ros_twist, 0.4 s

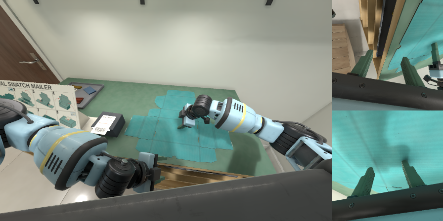R 520 -137 906, 33 30 -90, -93 24 -26, 59. L 277 -12 939, 28 -55 -79, 86 -23 46, 60. Base. Head -7 46. Camera 135 -10 1410, 69 -8 -72, -12 -99 0

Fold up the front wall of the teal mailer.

right_twist: {linear: {x: -0.088, y: 0.023, z: -0.001}, angular: {x: 0.00, y: 0.00, z: 0.00}}
right_gripper: {position: 0.060}
left_twist: {linear: {x: 0.000, y: 0.000, z: 0.000}, angular: {x: 0.00, y: 0.00, z: 0.00}}
left_gripper: {position: 0.060}
cmd_vel: {linear: {x: 0.000, y: 0.000}, angular: {z: 0.000}}
head: {pan: 0.00, tilt: 0.00}
